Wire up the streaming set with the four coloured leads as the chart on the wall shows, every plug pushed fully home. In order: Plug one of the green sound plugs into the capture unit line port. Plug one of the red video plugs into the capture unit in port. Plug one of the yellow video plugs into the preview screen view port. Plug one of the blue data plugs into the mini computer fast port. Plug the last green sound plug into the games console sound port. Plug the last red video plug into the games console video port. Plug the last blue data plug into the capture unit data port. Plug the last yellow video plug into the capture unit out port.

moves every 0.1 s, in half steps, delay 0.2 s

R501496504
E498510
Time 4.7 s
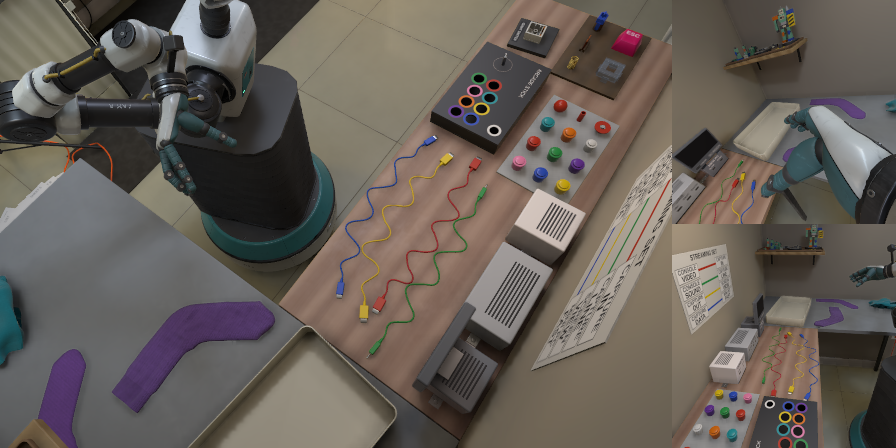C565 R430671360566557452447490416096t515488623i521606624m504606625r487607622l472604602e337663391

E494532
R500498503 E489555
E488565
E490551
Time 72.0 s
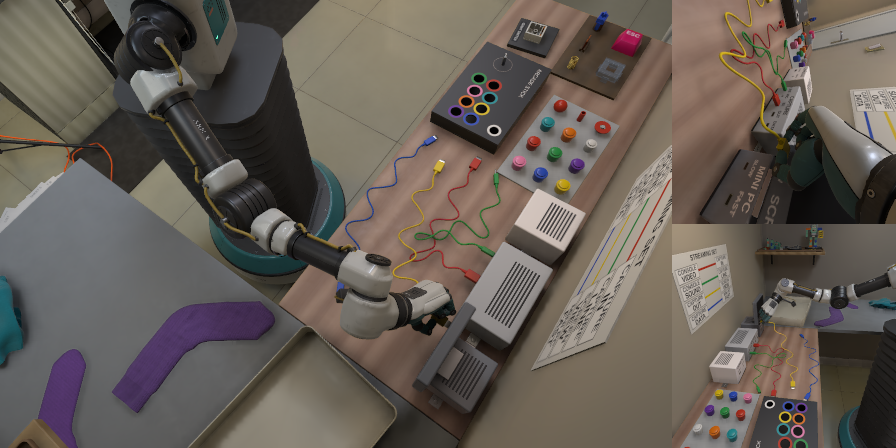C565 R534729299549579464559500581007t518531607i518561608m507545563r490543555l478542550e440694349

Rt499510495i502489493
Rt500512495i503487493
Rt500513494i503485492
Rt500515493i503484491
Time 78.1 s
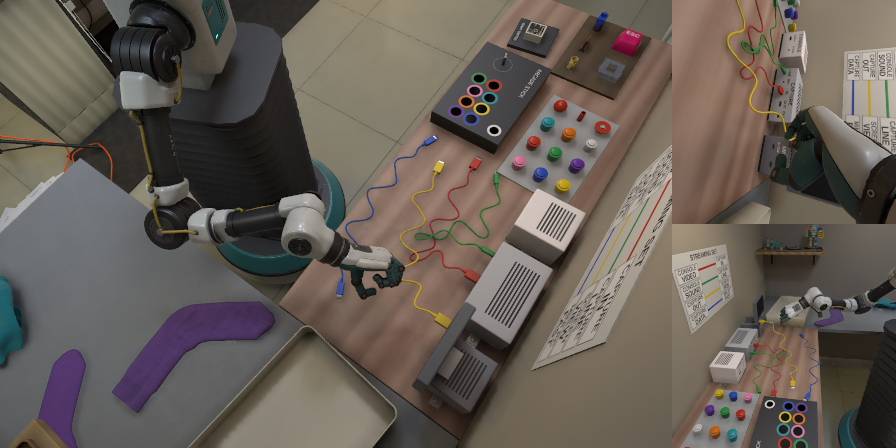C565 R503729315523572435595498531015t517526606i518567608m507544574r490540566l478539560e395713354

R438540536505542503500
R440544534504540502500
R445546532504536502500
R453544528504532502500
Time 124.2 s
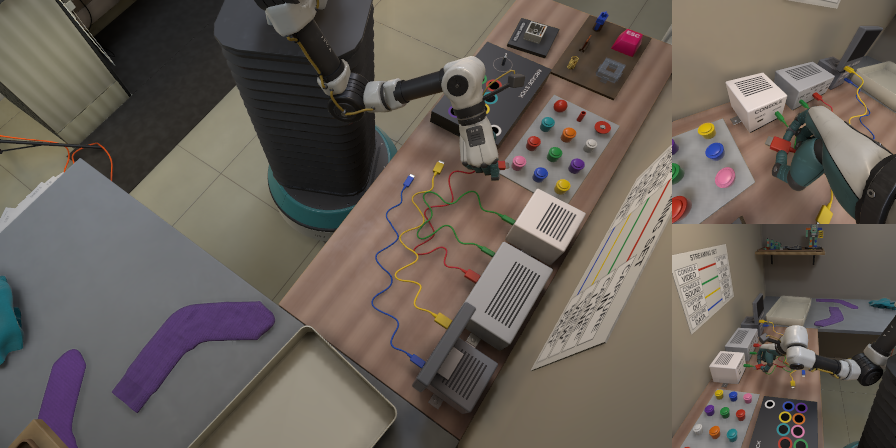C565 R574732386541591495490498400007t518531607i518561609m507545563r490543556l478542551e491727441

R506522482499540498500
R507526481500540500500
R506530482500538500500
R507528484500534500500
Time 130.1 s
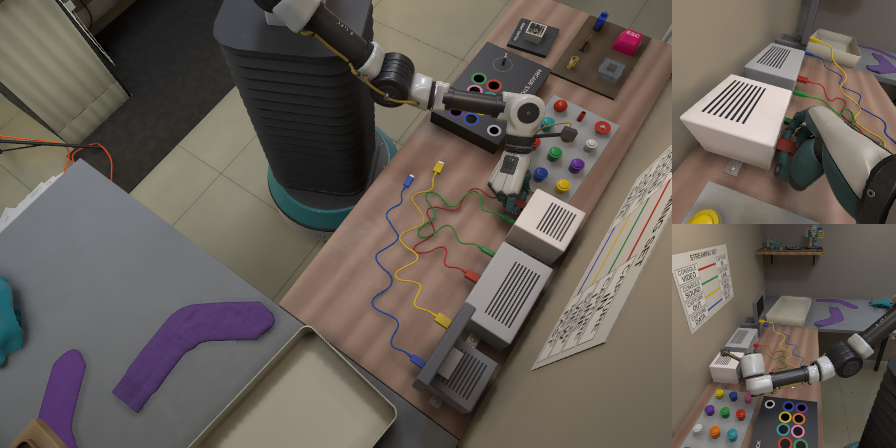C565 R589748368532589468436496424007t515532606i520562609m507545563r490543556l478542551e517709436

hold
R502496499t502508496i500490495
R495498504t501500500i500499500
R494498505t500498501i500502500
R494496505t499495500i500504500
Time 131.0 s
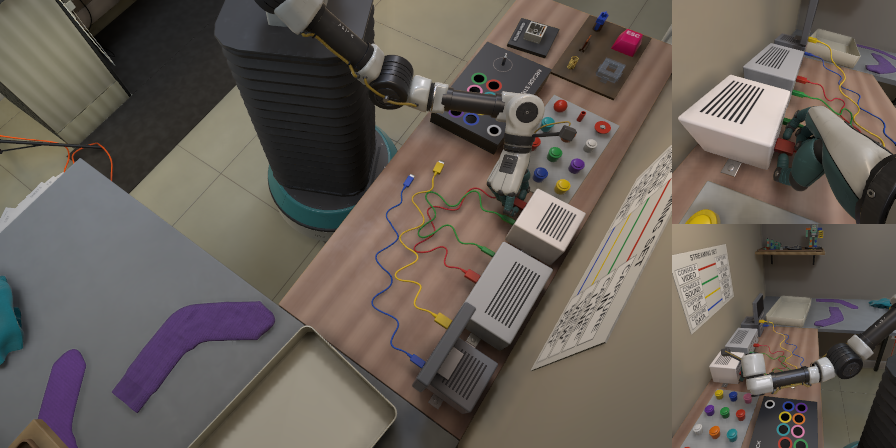C565 R588747369532589468436496424014t514527607i520566609m507545563r490543556l478542551e516710436

R467472526t503500500m500498507r500498507l500499504
R473476521m500500506r500499504l500499502
R485486513r500500503l500500502
Rm499501503r500500502
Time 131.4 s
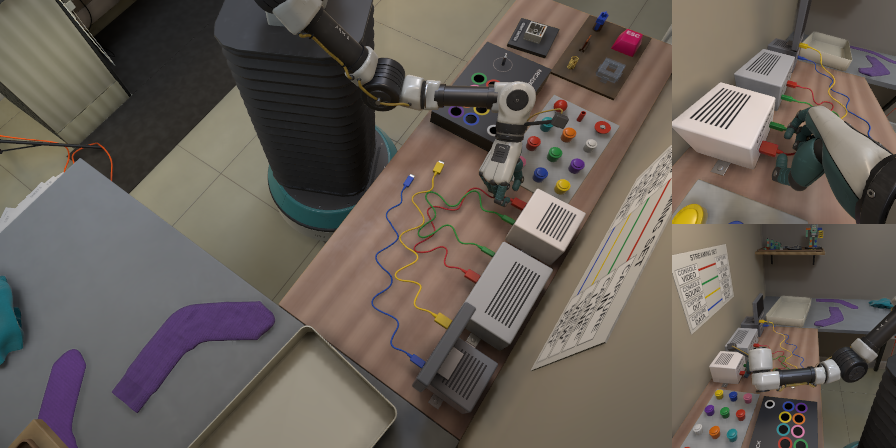C565 R583742373532589468436496424013t516527607i518567608m507542570r490541562l478540555e512715439

Rr500500502l500500502
Rm500500501r500500502
Rl500500502
R492490507r500499501
R483480514r500499501l501500501
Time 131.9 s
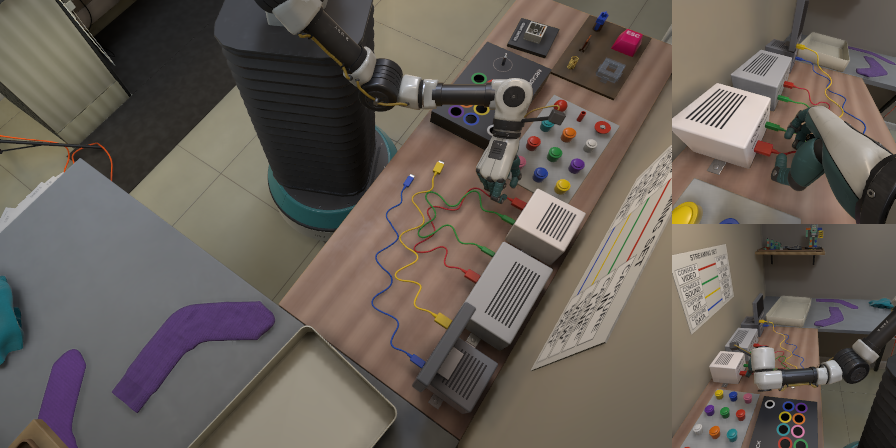C565 R582741374532589468436496424014t517527606i518567608m506543574r490541565l478540558e510716440

R468468525
R456458532l501499501
R453456535
R462464530
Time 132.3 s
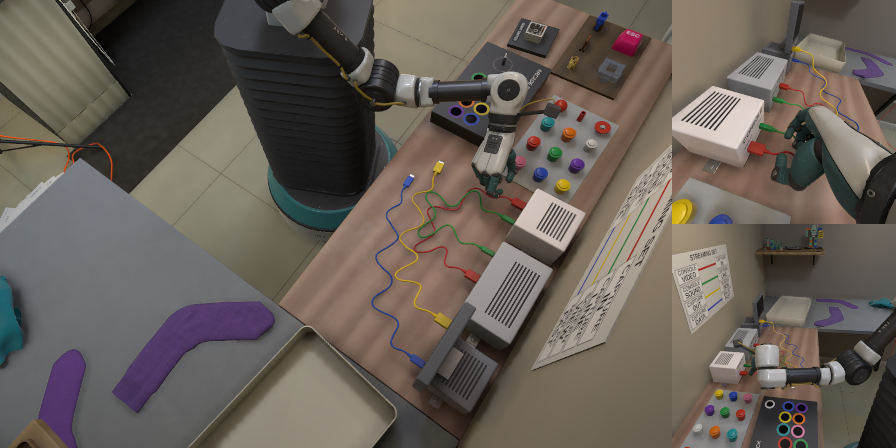C565 R577736377532589468436496424014t517527606i518567608m506543574r490540566l479539559e507719442

R477476520
R489486509
hold
hold
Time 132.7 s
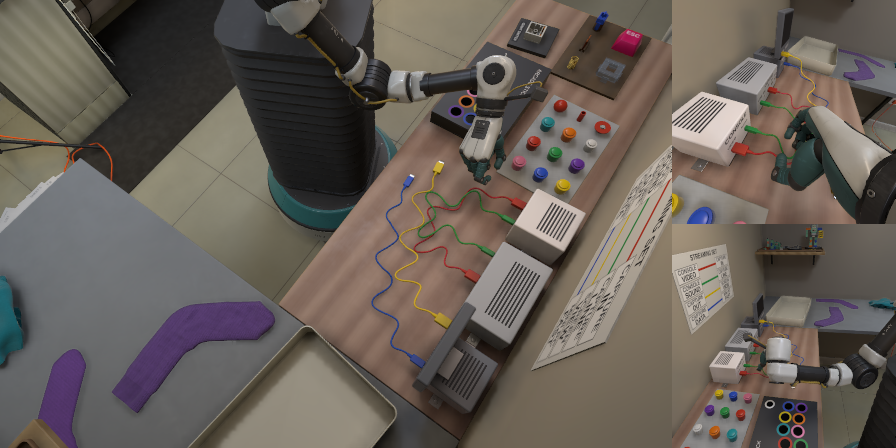C565 R571731381532589468436496424014t517527606i518567608m506543574r490540566l479539560e504721445

hold
B494497500
B483491500
B471485500
B462480499
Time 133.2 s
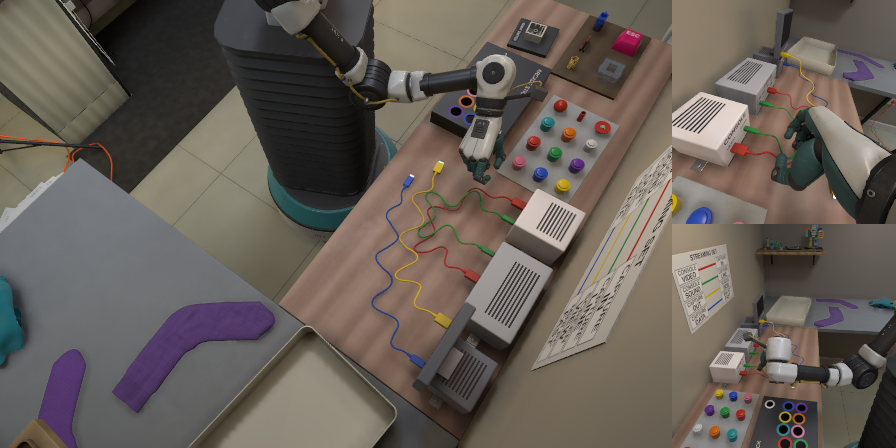C565 R571731381532589468436495424014t517527606i518567608m506543574r490540566l479539560e501721444

B457478499
B455477499
B458479499
B464481499
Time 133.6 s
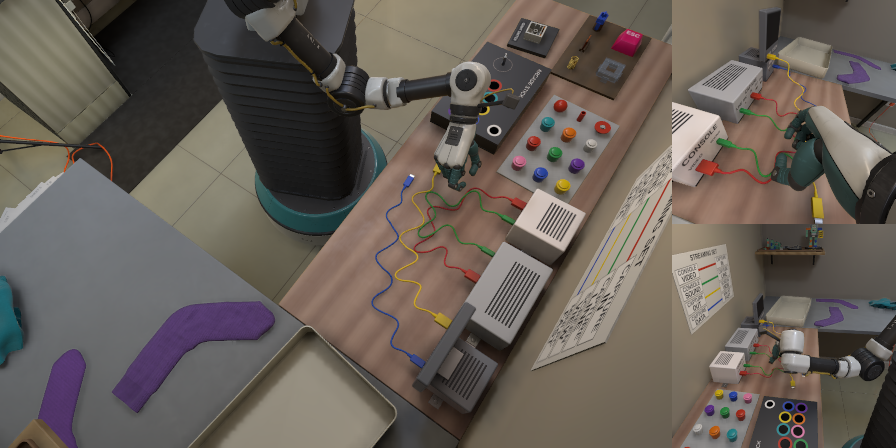C565 R551731376532589468435496424014t517527606i518567608m506543574r490540566l479539560e483721439

B474486500
B487493500
hold
hold
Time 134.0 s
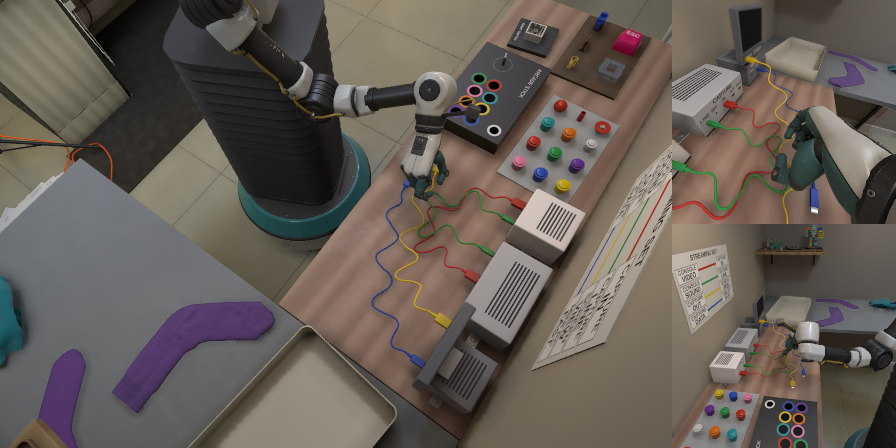C565 R537731372532589468435496424014t517527606i518567608m506543574r490540566l479539560e472721436

hold
hold
hold
hold
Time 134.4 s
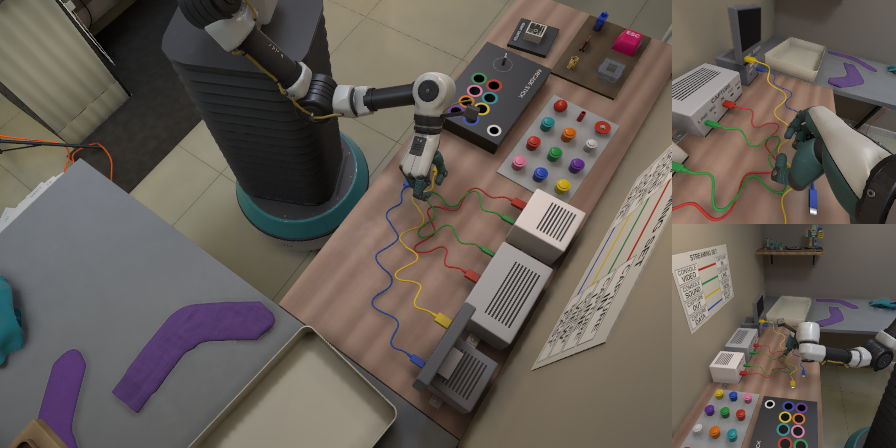C565 R538731372532589468435495424014t517527606i518567608m506543574r490540566l479539560e471721436

hold
hold
hold
hold
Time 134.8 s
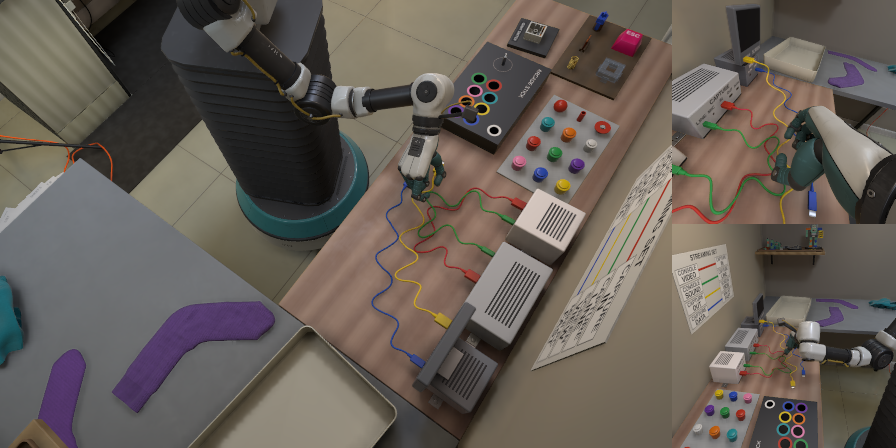C565 R537731372532589468435496424014t517527606i518567608m506543574r490540566l479539560e470721436

hold
R495496504500494500500
R494496505500488500500
R490496506500480500500
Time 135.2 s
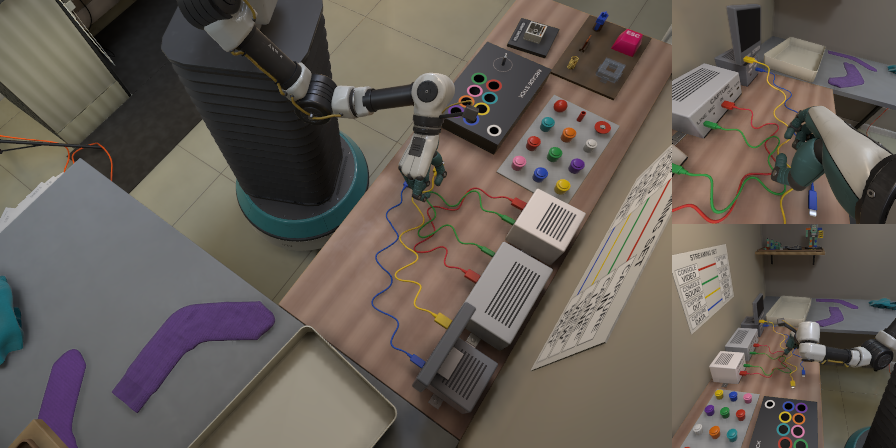C565 R537731372532589468436496423014t517527606i518567608m506543574r490540566l479539560e470721436

R488496508500474500500
R487496509500466500500
R486496512501462502500
R484498512501460502500
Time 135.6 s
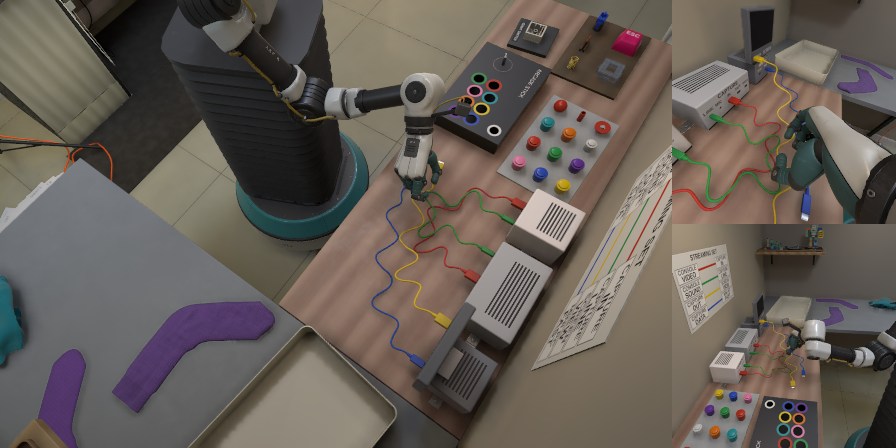C565 R535731373537589474450496414014t517527606i518567608m506543574r490540566l479539560e464724436

R484498512501460502500
R484498512500460500500
R486496512500460500500
R486496512501460502500
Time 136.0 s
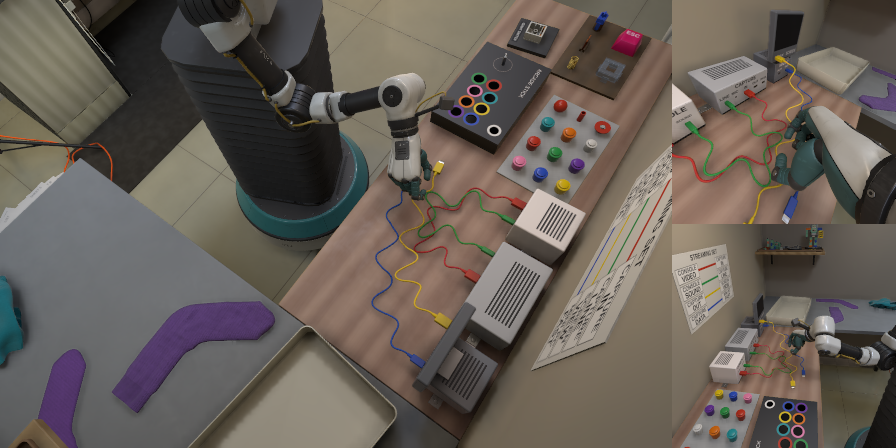C565 R533731376542590486475496403014t517527606i518567608m506543574r490540566l479539560e455728435

R485496510501458502500
R484496512501458502500
R484496512500460500500
R486496512500460500500
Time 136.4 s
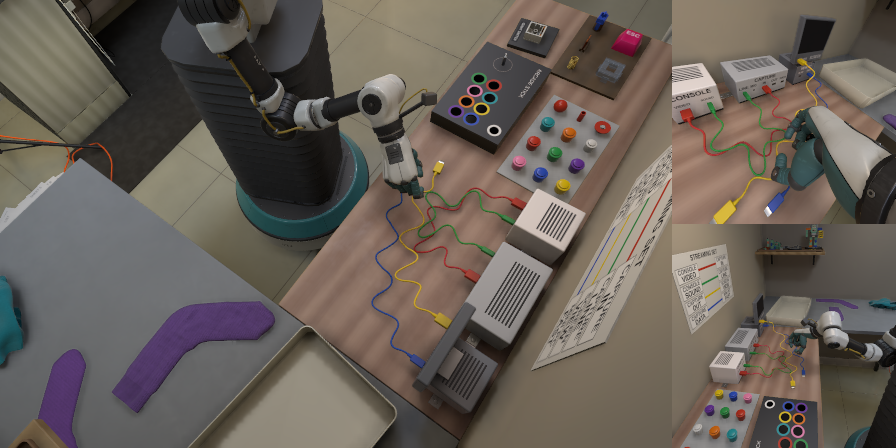C565 R531731378543590497499497400014t517527606i518567608m506543574r490540566l479539560e448730432

R486498512500460500500
R486498512501460502500
R486502512501460502500
R488506510501458502500
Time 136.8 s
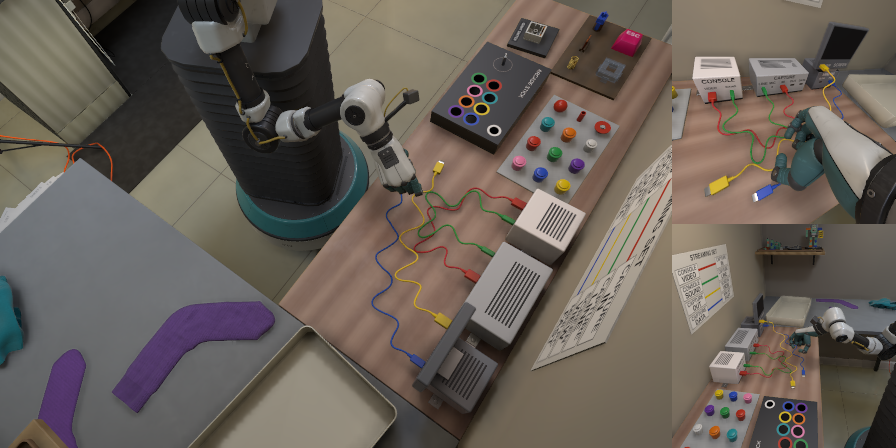C565 R528731380541590510529497404014t517527606i518567608m506543574r490540566l479539560e434730421

R488514510501458502500
R488520510503460500500
R488526513503460500500
R488534513501460502500
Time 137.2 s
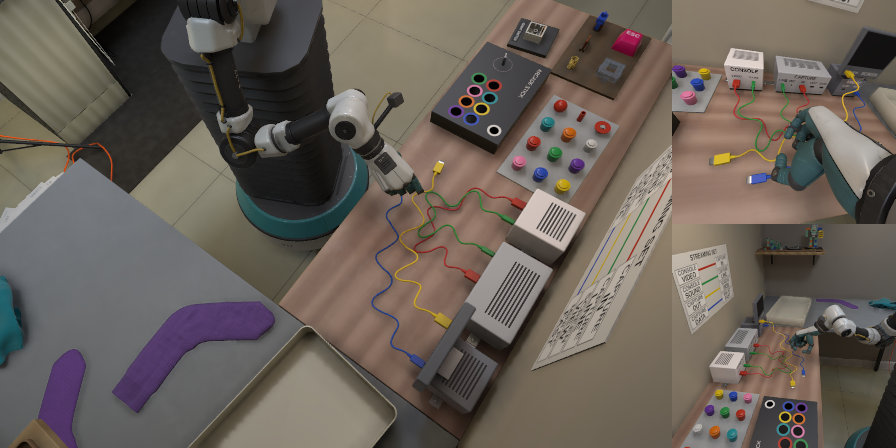C565 R525734383536591522554499416014t517527606i518567608m506543574r490540566l479539560e422725407

R489538512500460500500
R491538511500464500500
R492534509502470499500
R494526508500478500500
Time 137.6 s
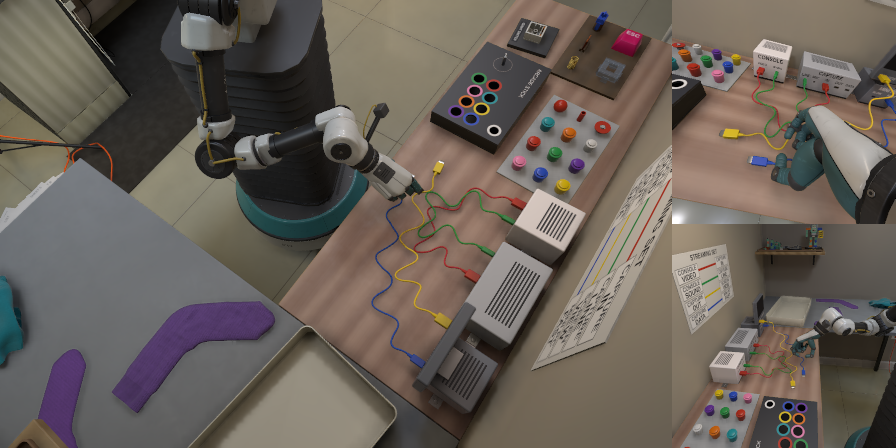C565 R523741385529591530572499431014t517527606i518567608m506543574r490540566l479539560e414720399

R495518507500484500500
hold
hold
hold
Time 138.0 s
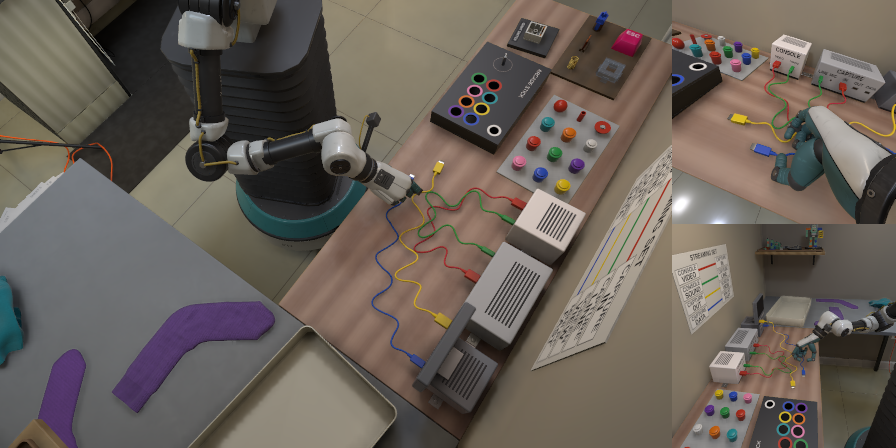C565 R521746386524591534582500442014t517527606i518567608m506543574r490540566l479539560e410716395

R506506510500498500500
R513516518
R519526526500498500500
R519530528500498500500
R514530522
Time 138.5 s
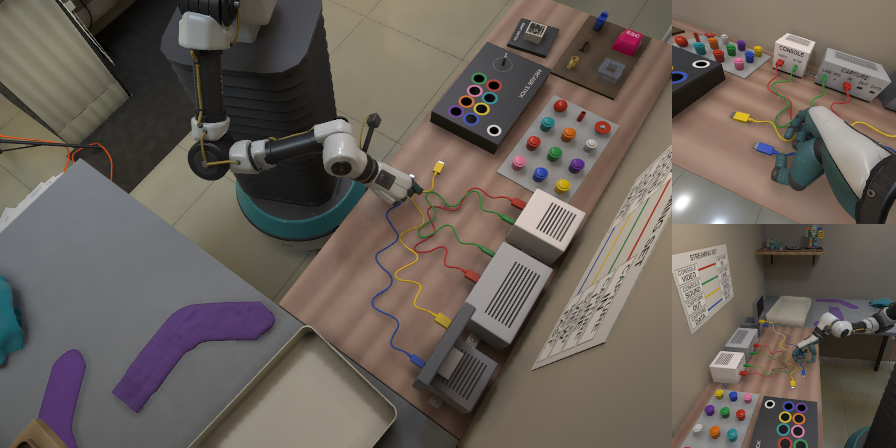C565 R522748387524591535582500443014t517527606i518567608m506543574r490540566l479539560e412719398

R507526515500498500500
R504522507
R501520504
hold
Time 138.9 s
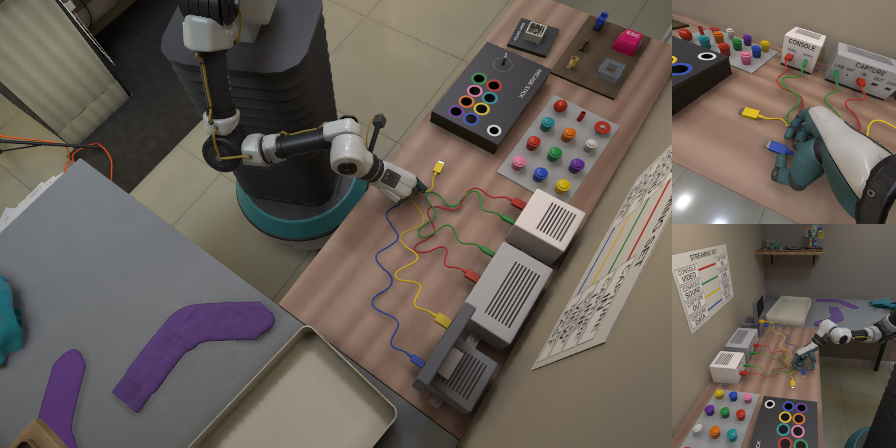C565 R525754392524591535583500444014t517527606i518567608m506543574r490540566l479539560e416725408

R500504503
Rt500505500i500495500
hold
Ri500495500
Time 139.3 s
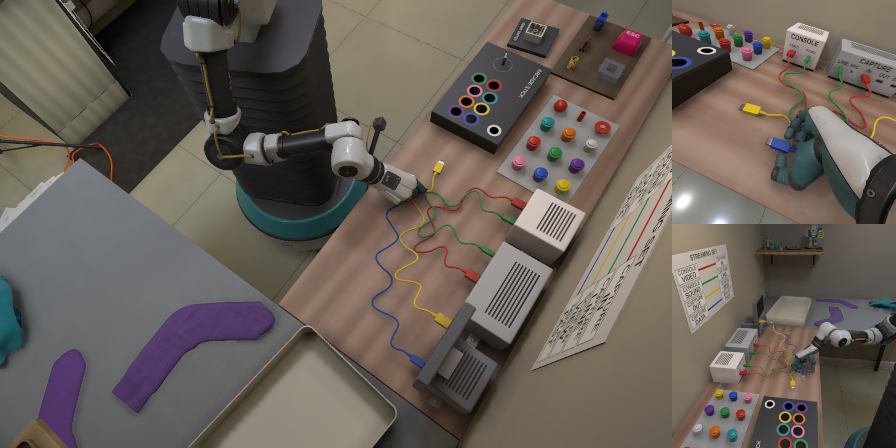C565 R526757392524591535583500444013t517527606i518567608m506543574r490540566l479539560e416726409

Ri501495500
Ri501495500
Rt500502500i501495500
Rt500500499i500499499
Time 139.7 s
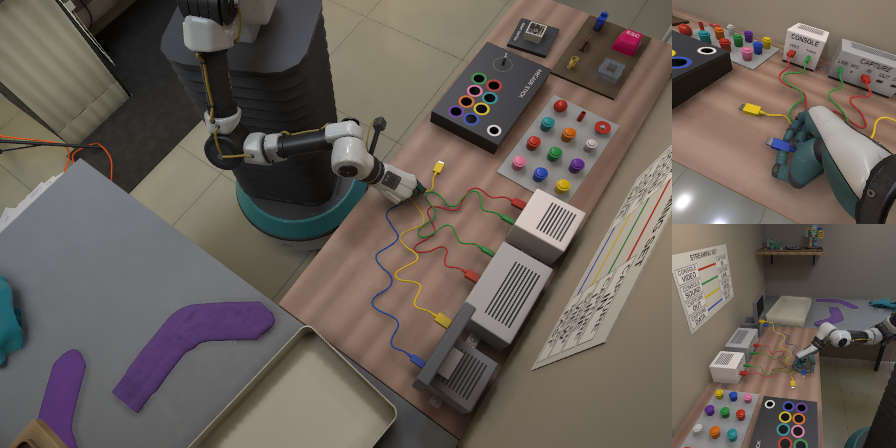C565 R526757392524591535583500444006t518531606i518561608m506543574r490540566l479539560e417726409

Rt500504498i500496497m500500498r500501498l500501498
Rt500507497i501493496m500500497r500500497l500500497
Rt500507497m500500497r500500497l501500497
Rt501508497i502491496m500500497r500500497l501500497
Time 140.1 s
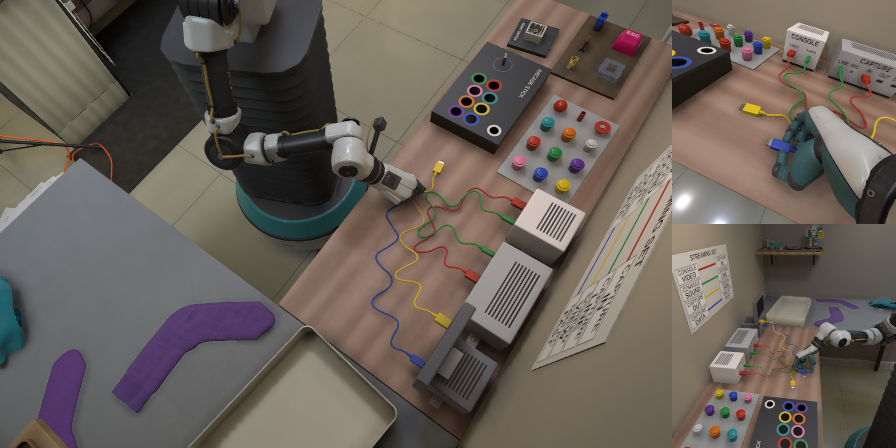C565 R526757392524591535583500444005t518532605i518559607m506543574r490540566l479539559e417726409

Rm500500497r500500497
Rm500500497r500500497l500500498
Rt500508496m500500497r500500497l500500498
hold
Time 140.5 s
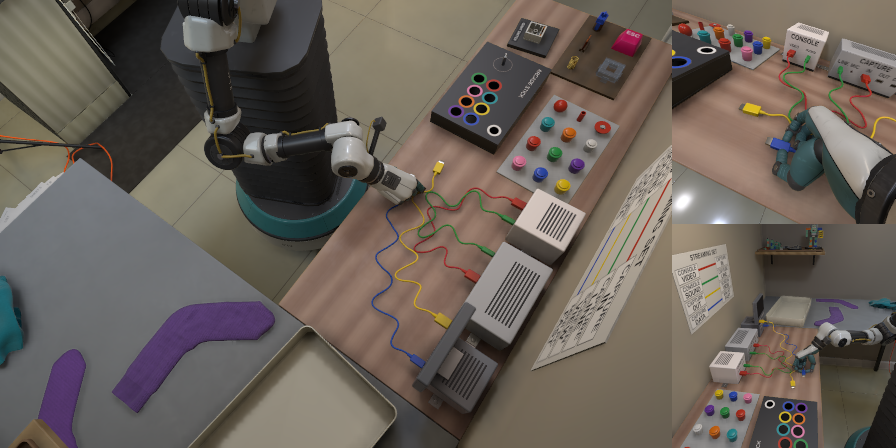C565 R525757392524591535583500444004t519533606i519560608m507543569r490540561l479539555e416726409

Rm500500497r500501497l500501498
R501492502t500512494i502486493m500500497
R501480502t500515492i502484491
R500460500500502500500t501514493m500501498r499501499l500501499
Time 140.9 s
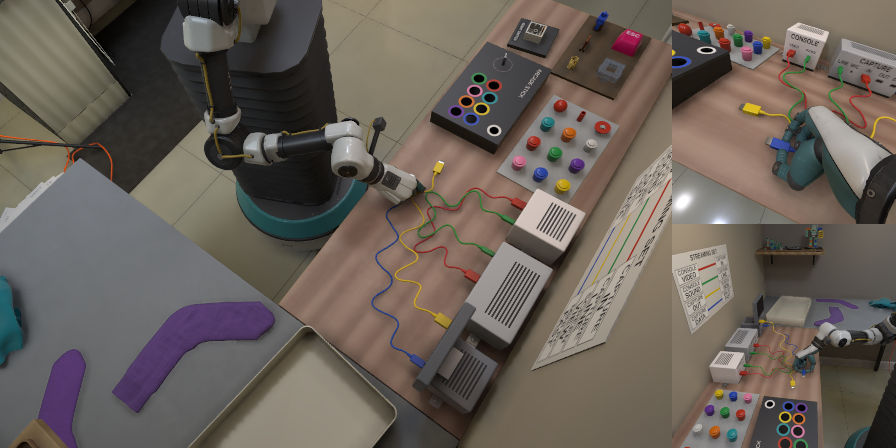C565 R525757392524591535583500444004t518533606i520559608m507543565r491541557l479540552e416726409

R499444498t501510495i499489494
R499428496500506500500t501507497i499491496m500501499r499501499l500501499
R498414491500510500500r500501499l500501499
R497410481500518500500i500491495r500502499
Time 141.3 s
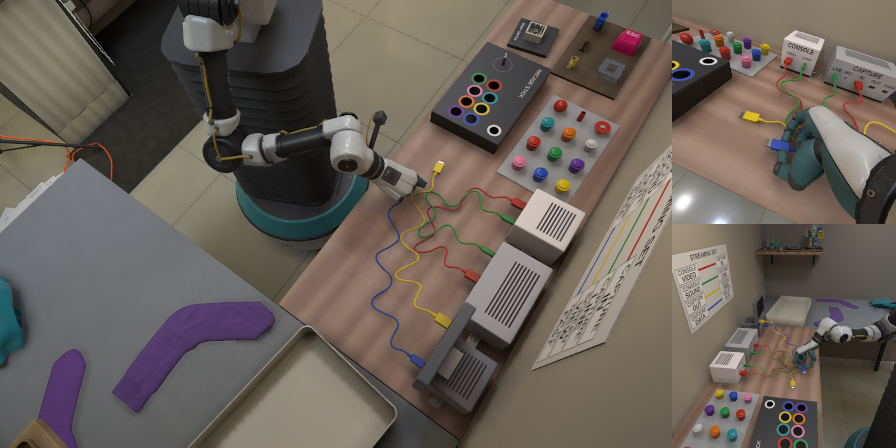C565 R525747391524591535582500443004t517533606i520559609m507545563r490542556l478541551e416723404

R496416471500526500500
R494438463500532500500
R493468461500536500500
R494488463498534501500
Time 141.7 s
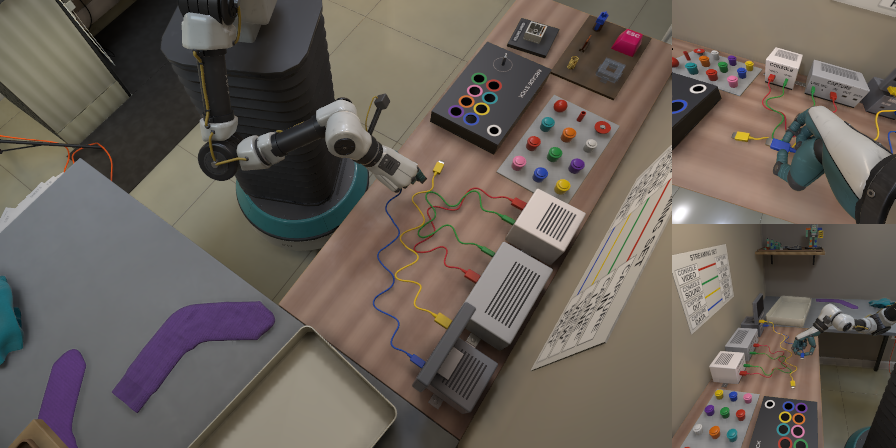C565 R525732386530591531572500431004t518533607i518559609m507545563r490543556l478542551e417718395

R497498469498530501500t501508496i502490495
R497498476497524500500i502491495
R497498484499518498500
R496498490500512500500
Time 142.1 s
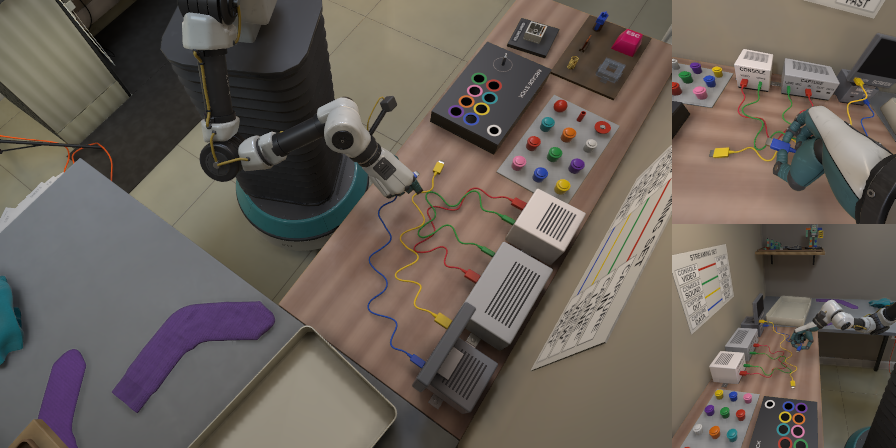C565 R524731378535591523556500417004t518533607i518559609m507545563r490543556l478542551e419719397

Rt501507496
hold
hold
hold
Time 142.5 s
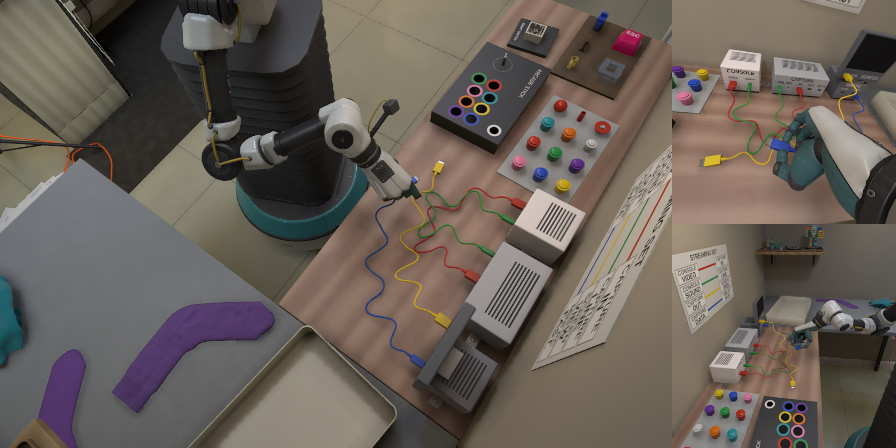C565 R524731377536591522552500414004t518533606i519559609m507545563r490543556l478542551e419719397

hold
B500494504
B500484510
B500472518
B500463524
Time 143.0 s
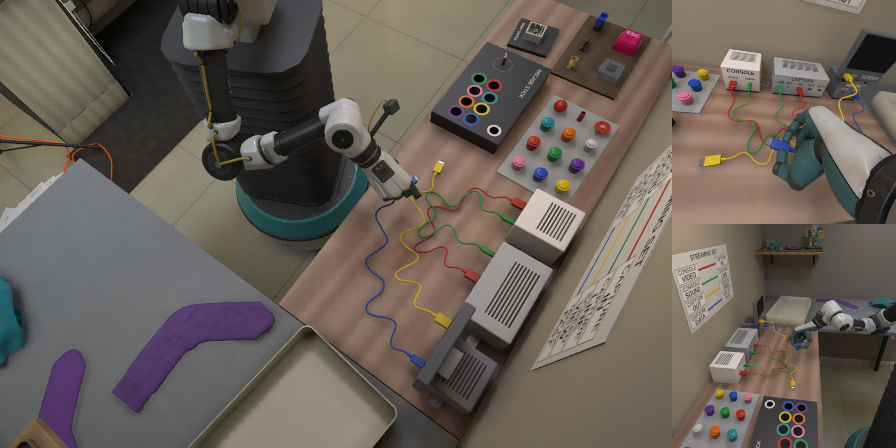C565 R524731377536591522553499415004t518533606i519559609m507545563r490543556l478542551e419719395

B501458527
B501459526
B501464523
B500474517
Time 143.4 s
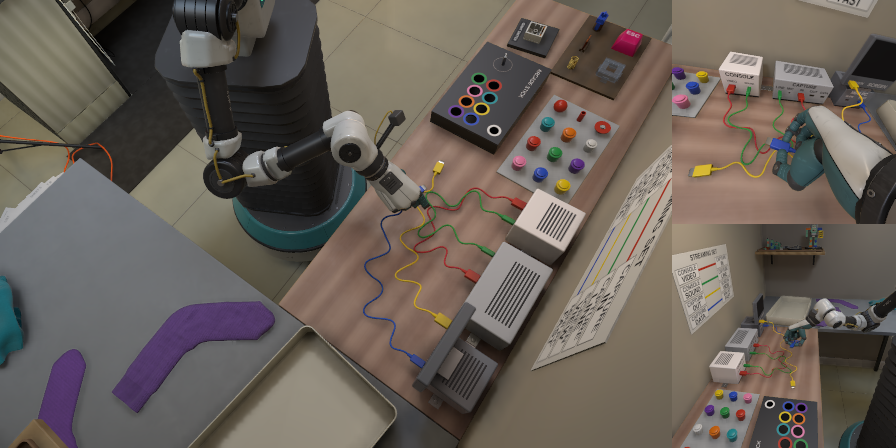C565 R529731367534591524558500419004t518533606i519559609m507545563r490543556l478542551e423719378

B500486510
hold
hold
R501496504
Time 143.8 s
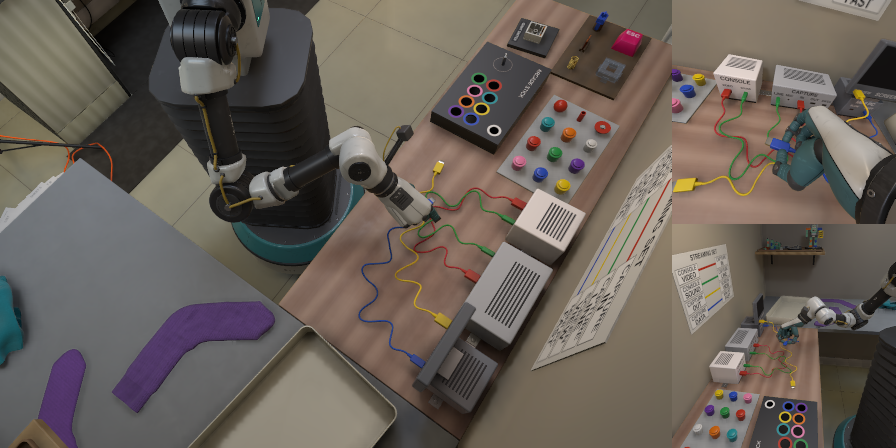C565 R532731362533591526562500421004t518533606i519559609m507545563r490543556l478542551e426720372

hold
hold
hold
hold
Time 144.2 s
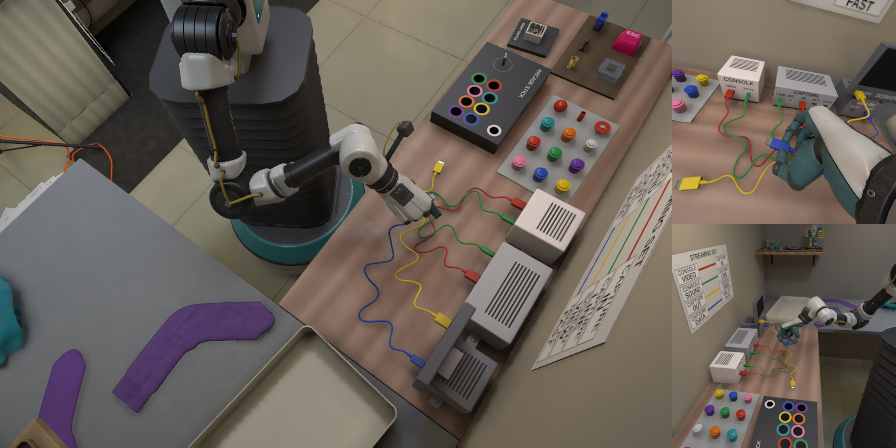C565 R532731364533591526562500421004t518533606i519559609m507545563r490543556l478542551e426719371

hold
hold
hold
hold
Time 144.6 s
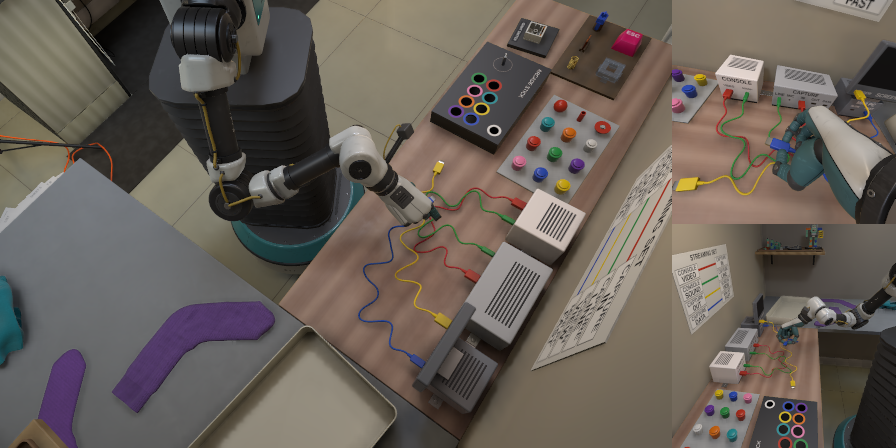C565 R532731363533591526562500421004t518533606i519559609m507545563r490543556l478542551e426719371

hold
R499498496500506500500
R499498488500512500500
R500496478500520500500
R499496470500528500500
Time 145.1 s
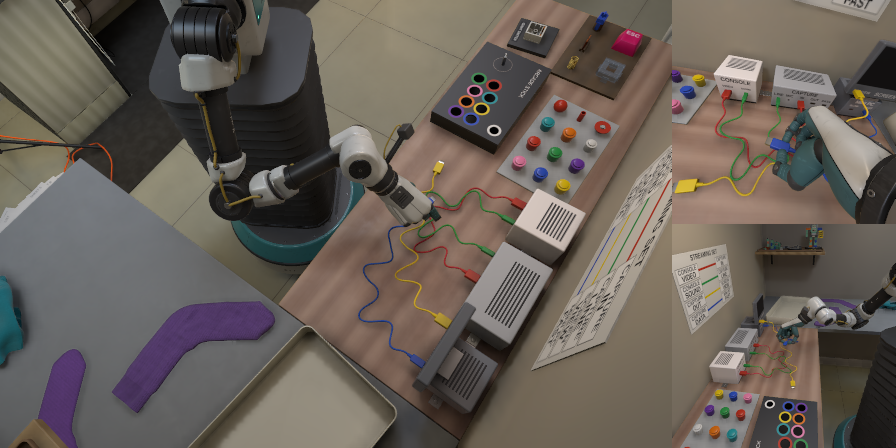C565 R532731362534591525559500419004t518533606i519559609m507545563r490543556l478542551e426719372

R499496462500534500500
R500498457497540499500
R501496456497542499500
R501498456498542501500t500508496i502490494
